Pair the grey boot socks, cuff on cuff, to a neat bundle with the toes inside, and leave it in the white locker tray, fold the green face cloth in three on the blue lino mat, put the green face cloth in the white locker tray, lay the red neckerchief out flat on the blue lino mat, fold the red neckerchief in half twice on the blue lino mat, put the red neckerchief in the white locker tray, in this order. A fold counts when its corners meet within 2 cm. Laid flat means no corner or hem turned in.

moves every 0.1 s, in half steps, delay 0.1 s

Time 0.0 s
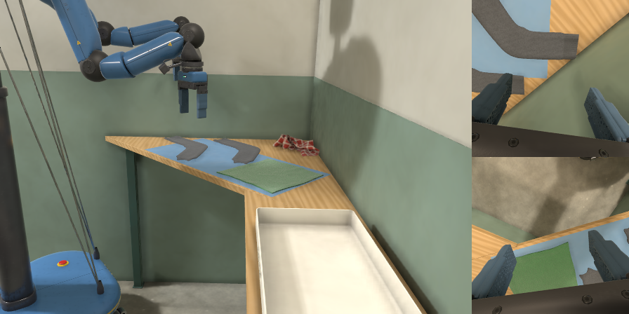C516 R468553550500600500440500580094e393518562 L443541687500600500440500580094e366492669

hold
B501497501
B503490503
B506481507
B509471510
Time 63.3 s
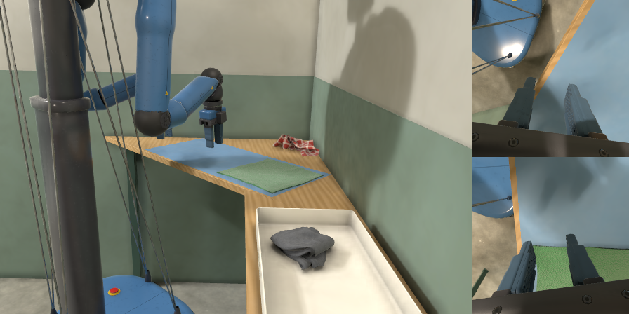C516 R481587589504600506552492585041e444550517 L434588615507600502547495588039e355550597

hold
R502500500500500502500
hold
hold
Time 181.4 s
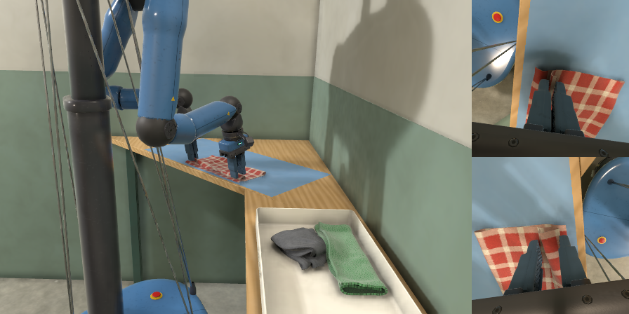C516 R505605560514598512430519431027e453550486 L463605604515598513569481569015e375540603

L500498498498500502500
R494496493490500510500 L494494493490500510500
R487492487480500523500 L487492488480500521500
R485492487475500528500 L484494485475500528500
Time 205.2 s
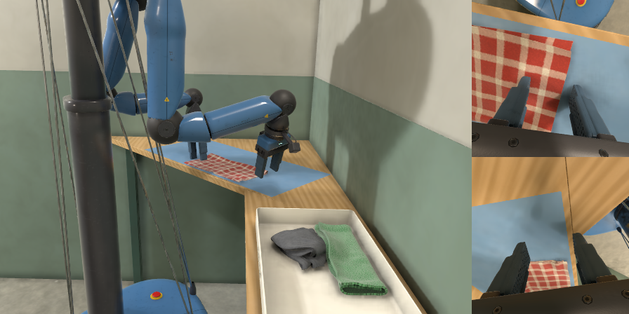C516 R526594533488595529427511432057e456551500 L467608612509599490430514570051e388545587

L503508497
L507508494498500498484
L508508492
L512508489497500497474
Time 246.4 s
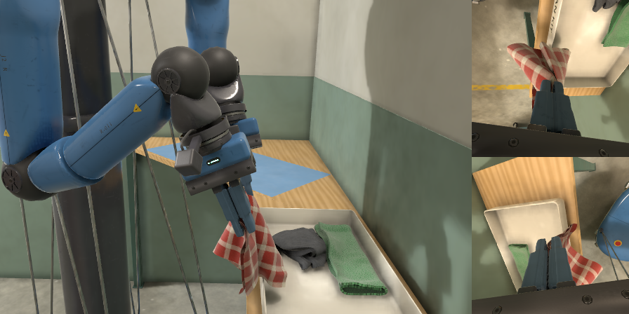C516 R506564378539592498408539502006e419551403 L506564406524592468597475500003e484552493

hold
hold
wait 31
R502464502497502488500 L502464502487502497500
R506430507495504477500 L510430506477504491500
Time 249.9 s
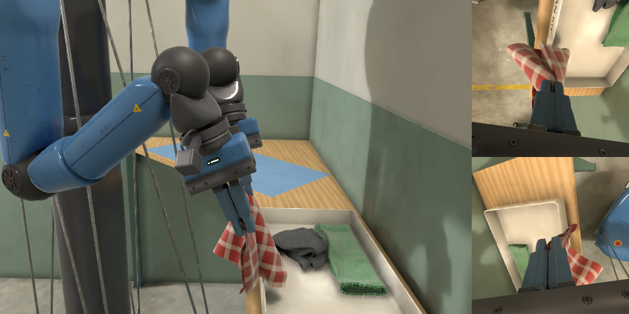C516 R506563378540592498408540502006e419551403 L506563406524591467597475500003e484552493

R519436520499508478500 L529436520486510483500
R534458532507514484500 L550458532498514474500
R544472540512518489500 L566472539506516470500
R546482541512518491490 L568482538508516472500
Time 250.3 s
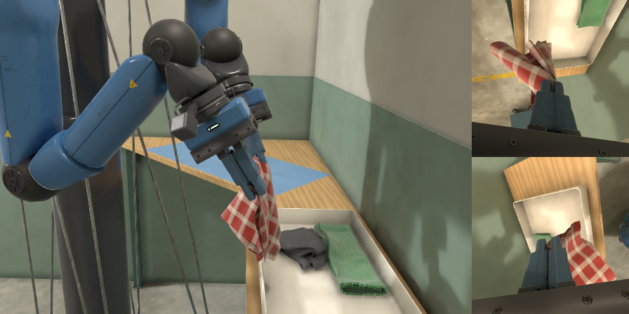C516 R511550383553585495416553510006e420551402 L514551411534584457592460494003e483552497

R530490526509510494500 L544492523504510481500
hold
R498500500 L500498500
L498498498502498500500
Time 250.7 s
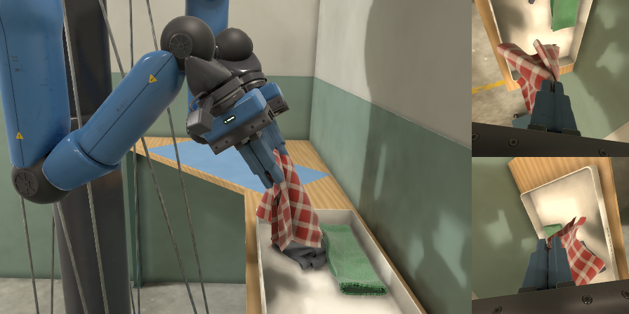C516 R516549388555583496419555519006e424552401 L522549416540581457586451487003e481551501

hold
L500500500
hold
hold
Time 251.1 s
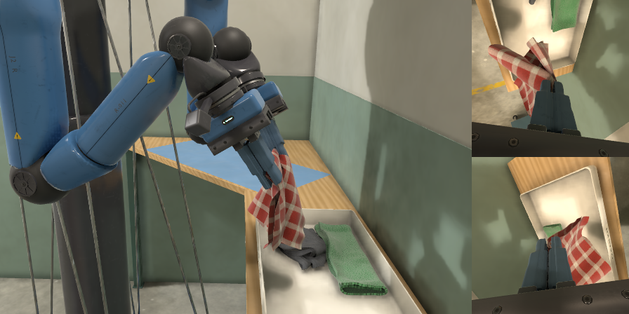C516 R516549388555583496419555518006e423552401 L522549415541581458586451488003e481551500

hold
hold
hold
R500498498
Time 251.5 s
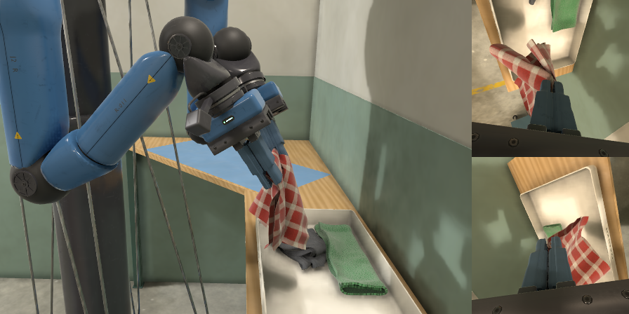C516 R516549388555583496419555518006e423552401 L522549415541581458586451488003e481551500

hold
R500500498
hold
hold
hold
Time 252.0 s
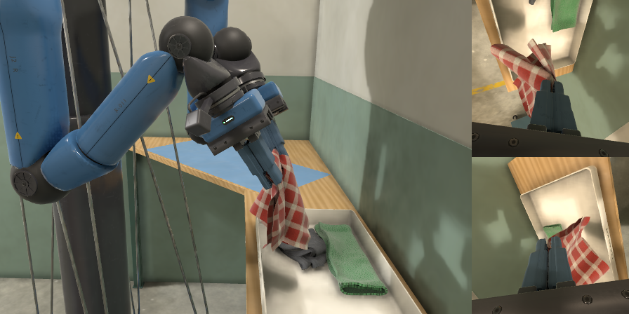C516 R516549387555583496419555518006e423552401 L522549415541581458586451488003e481551500

hold
hold
hold
B500501502
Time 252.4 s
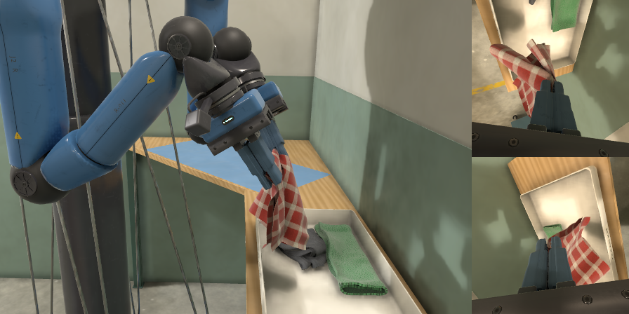C516 R516549387555583496419555518006e423552401 L522549415541581458586451488003e481551500

B499506509
B497512518
B495518528
R502498508 B493523538
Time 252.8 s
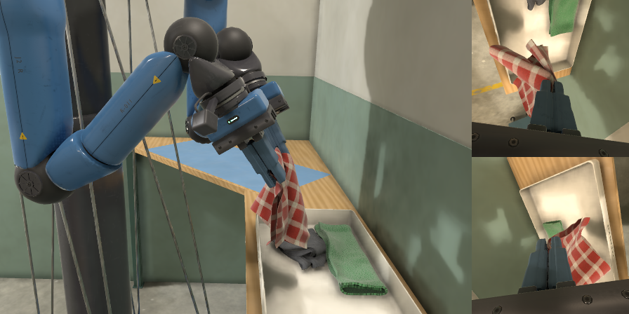C516 R517549390555583497418555517006e426552403 L523549418542581459586451489003e481551504

B491529546
B490534553
B489538561
B487541567
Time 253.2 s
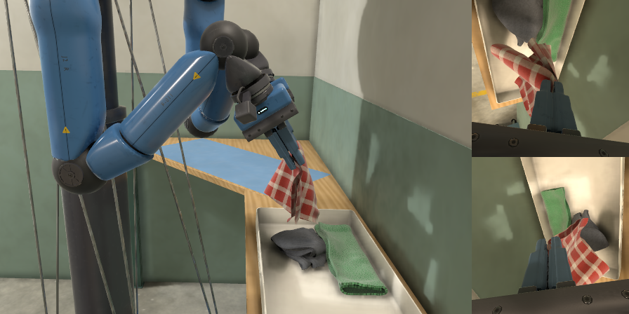C516 R530549416555583505417555505006e436552414 L531549445547581466587451502003e477551522

B486544572
B485547575
B484549578
B484549579
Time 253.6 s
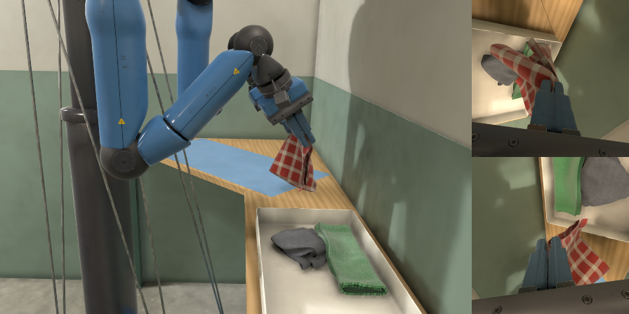C516 R541549457553583517417555487006e450552435 L536549485553581477584451521003e466551549

B484548579
B484548578
B485546575
B486544571
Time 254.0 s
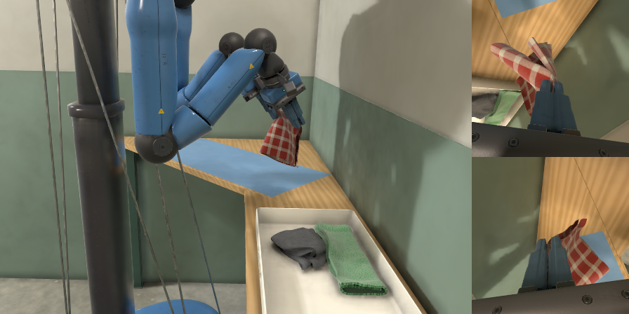C516 R542549504547583529423555467006e459552461 L530549531557581490577451541003e448551575

B487541567
B489538561
B490533553
B492529546
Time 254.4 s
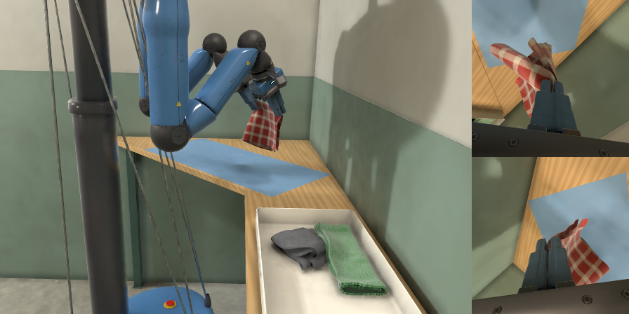C516 R534549544540583538432555452006e462552484 L517549567558581502567451556003e427551593

B493523538
B495518528
B497512518
B499506509
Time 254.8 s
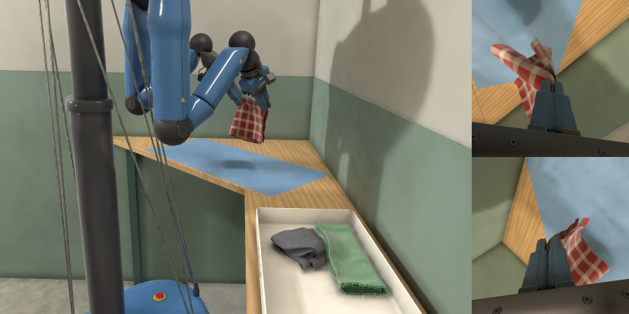C516 R525549565535583543438555444006e461552497 L506549586558581509560451563003e413551602

hold
hold
hold
hold
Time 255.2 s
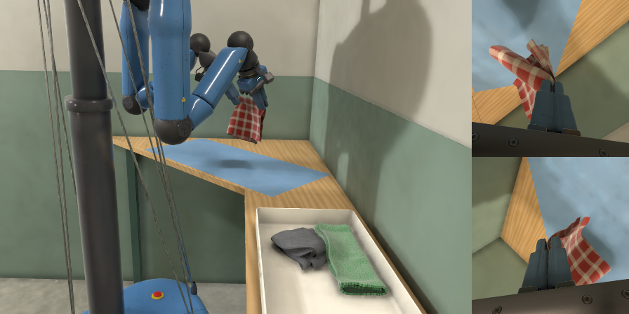C516 R524549568534583543439555443006e461552499 L504549589557581510559451564003e412551603

hold
hold
hold
hold
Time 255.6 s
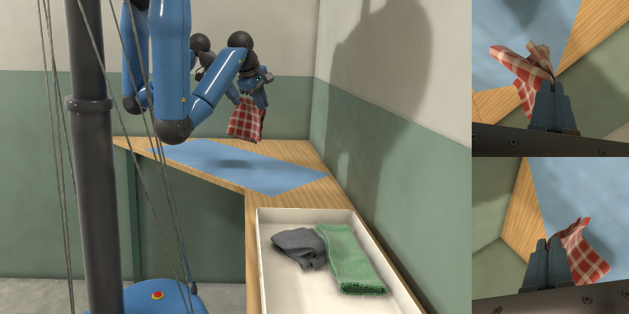C516 R524549568534583543439555443006e461552499 L504549589557581510559451564003e412551603

hold
hold
hold
hold
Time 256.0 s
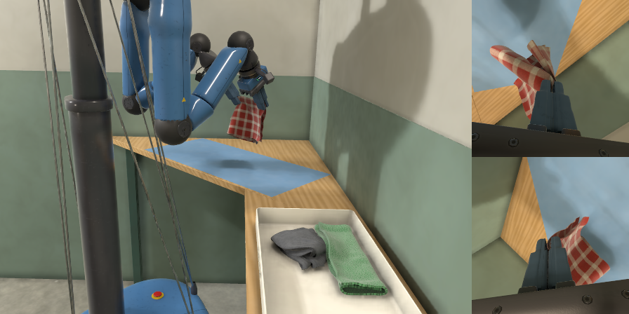C516 R524549568534583543439555443006e461552499 L504549588557581510559451564003e412551603

hold
hold
hold
hold
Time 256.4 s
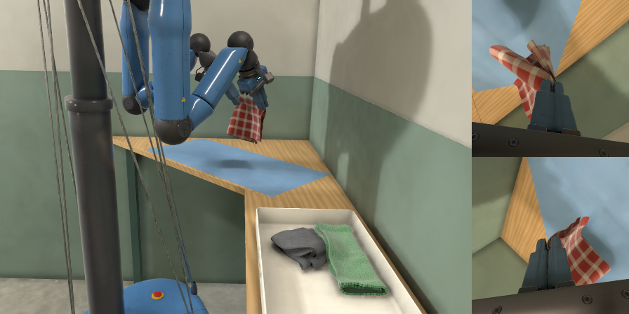C516 R524549568534583543439555443006e461552499 L504549589557581510559451564003e412551603

hold
R532506526495500503500 L532506526504498507500
R565512553492500508500 L565512551507496515500
R582516564490500508500 L580516564506494517500
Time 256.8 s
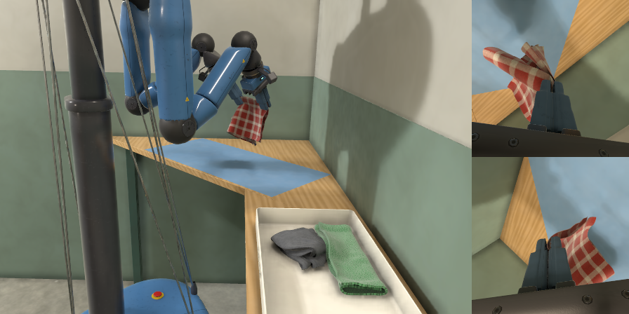C516 R528549571533585541438553442006e464552502 L509550592554583512560451564003e415552601

R581516562490500508500 L582516564506494517500
R577514561490498508500 L577514561508496517500
R572514558490498508500 L570512558509496514500
R561518552491500506500 L561516552509494514500
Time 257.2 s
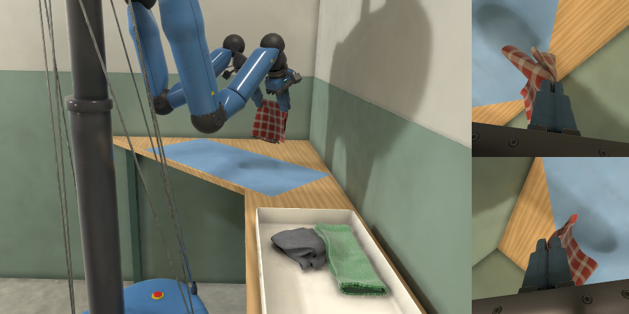C516 R546553586526590534435543437006e482548519 L527554606542589518564457564003e436550599

R549526545495500503500 L546526543507496513500
R525542529 L525542529506498507500
R503556514503500495500 L503556514505498503500
R482560502505500493500 L482558502504498501500
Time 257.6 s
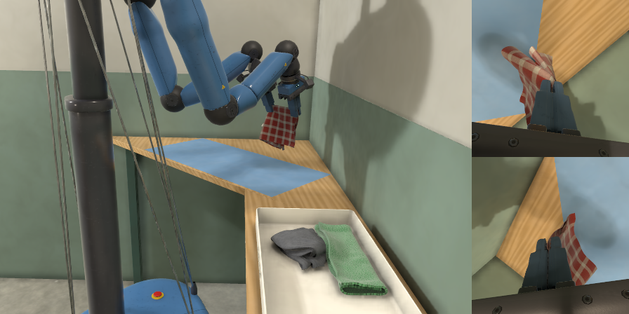C516 R555561594524592531434539436005e490544527 L535561615534591524565459563003e446548600

R466556493505500495500 L468554493
R452548486 L452548486502500500500
R445542481 L442542480
R440542478 L440540478
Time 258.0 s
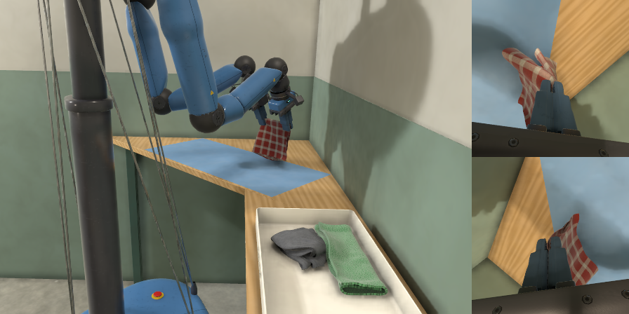C516 R547573592527590533435542437005e481548520 L527573613534591526565458563003e435550600

R440542476 L442542478
R439540474498500502500 L441542474498500502500
R441540472497500505500 L441540472497500505500
R443542472495500505500 L443540472495500505500
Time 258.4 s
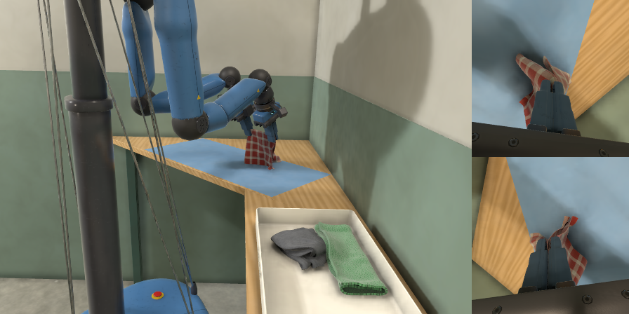C516 R534582587526591533435541437005e471551510 L514582607533591525566459563003e420552600

R445542473493500506500 L443542474493500506500
R445540473493500508500 L445542473493500506500
R447540473495500507500 L447540473493500506500
R449540472493500508500 L449538472493500508500
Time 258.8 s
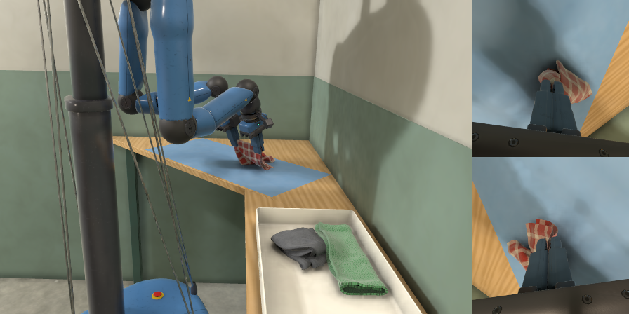C516 R522591581522593528433535435005e463552502 L501591601529593521567464565003e408551602

R453538471492498508500 L453538471492500510500
R457536473490500510500 L457538473490500510500
R460536474490500510500 L460536476490500510500
R460536476490500510500 L460534476490500510500
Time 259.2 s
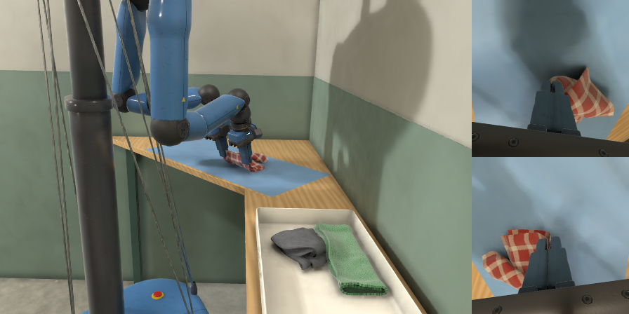C516 R511600575515596522431527433005e459551495 L491600595523596515569473567003e401550604

R462532476490500510500 L462532476490500510500
R476518485 L476520485
R493506495498500502500
L500500500498500500500
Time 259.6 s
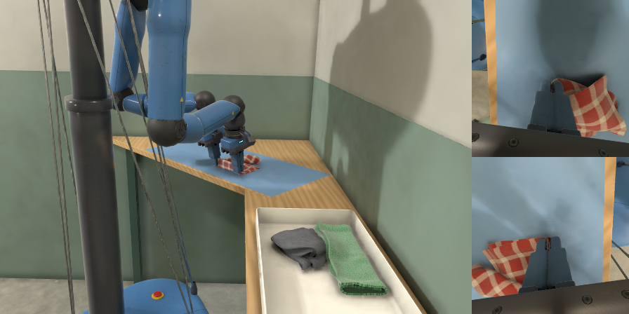C516 R505605571510598517430519432005e458551492 L485605591517598510570480568003e398549606

hold
hold
hold
hold
L500498498
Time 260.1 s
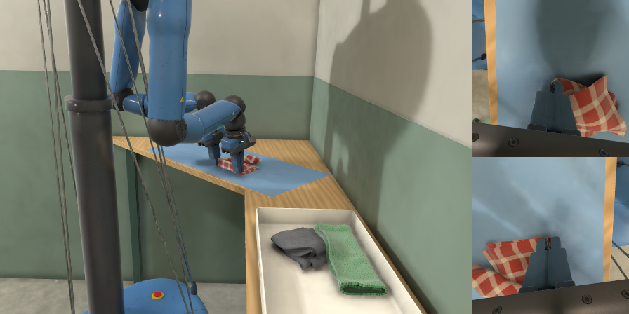C516 R505605571510598517430519432005e458551492 L485605591517598509570481568003e397549606

R498498502
hold
R500500500
hold
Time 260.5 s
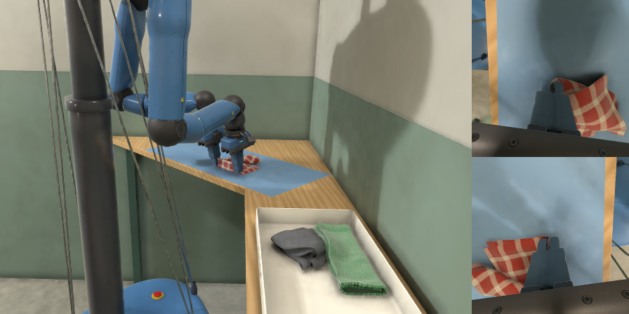C516 R505605571510598517430519432002e458551492 L485605591517598509570481568003e397549606

hold
L500500500500500500521
hold
hold
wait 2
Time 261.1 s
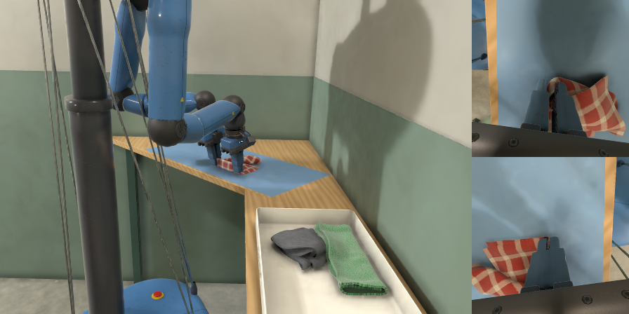C516 R505605571510598517430519432002e458551492 L485605591517598509570481568018e397549606

hold
L500484500
L500456500
L503444503500506502500
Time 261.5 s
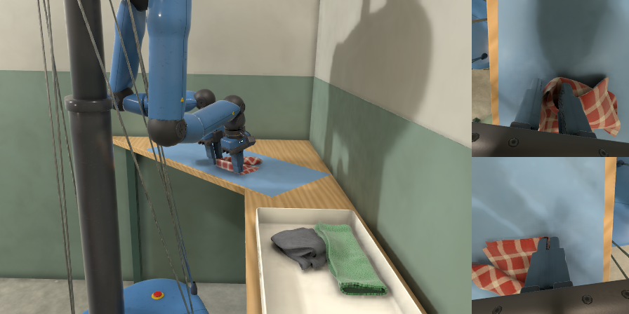C516 R505605571510598517430519432002e458551492 L485603591517598509570481568024e397549606

L510450508501516504503
L518466515499528506507
L523480522498542511500
L526486527499550513511
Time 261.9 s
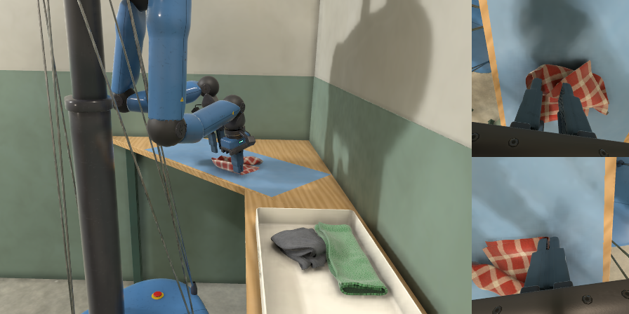C516 R505605571510598517430519432002e458551492 L488593594515599506581484556024e400550604

L526490527501550512500
L528490527501552512504
L528490527499552513500
L521492520498540509500
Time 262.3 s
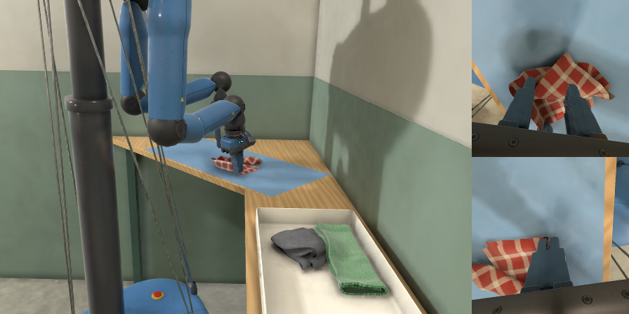C516 R505605571510598517430519432002e458551492 L494591600507600501598493520039e411551600

L508496510501518504500
L500498502
hold
hold
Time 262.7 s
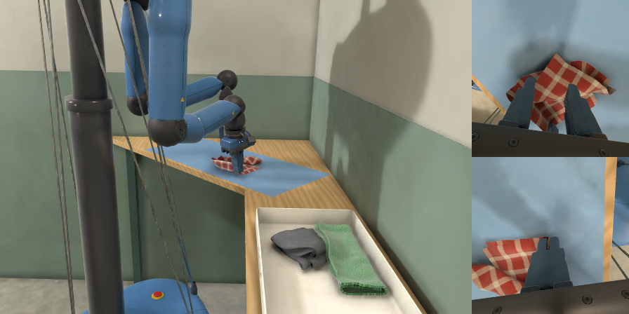C516 R505605571510598517430519432002e458551492 L496590602504600500600496507039e416552600

L501516506499524496496
L501534516499546494492
L500540518498554492500
L500540516500552492491
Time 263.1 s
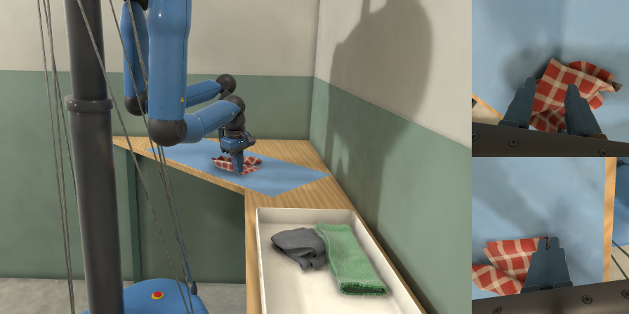C516 R505605571510598517430519432002e458551492 L496593603506600499599494490039e414551600

L499544513501534494500
L499548506500516498500
L500542502
L500530500
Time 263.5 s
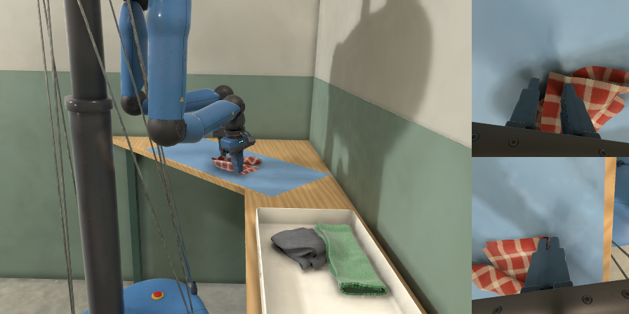C516 R505605571510598517430519432002e458551492 L496605606509600496592490463030e411551599

L500516500
L500504500500500498494
L502500500
L505500497500500498487
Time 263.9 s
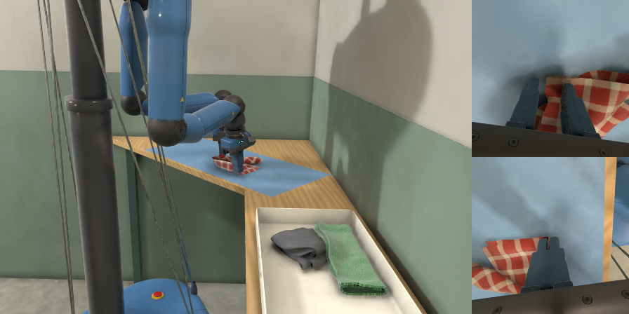C516 R505605571510598517430519432002e458551492 L496608606510599496592489463030e411551599

L509500496499500496500
L507500496499500496494
L507500496
L507500496500500498494
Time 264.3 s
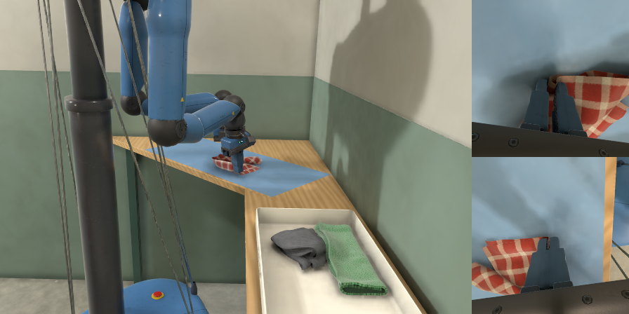C516 R505605571510598517430519432002e458551492 L498608605512599495592487463012e411551599

L504500499500500498494
L500502500
hold
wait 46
L500498500
